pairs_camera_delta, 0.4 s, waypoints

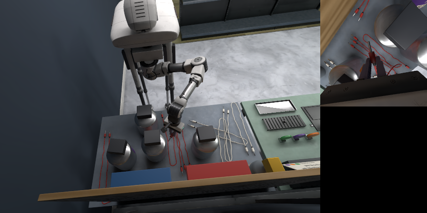R 78 169 931, 0 67 75, -85 -39 35, 15. Base. Camera 1910, -9 -53 -84

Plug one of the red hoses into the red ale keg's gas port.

position x=-51 y=-65 z=+60 rotation rx=-2.4 ry=-10.7 rz=-15.4 grip=-14 | base forward=+0 left=+0 turn_left=+0.0
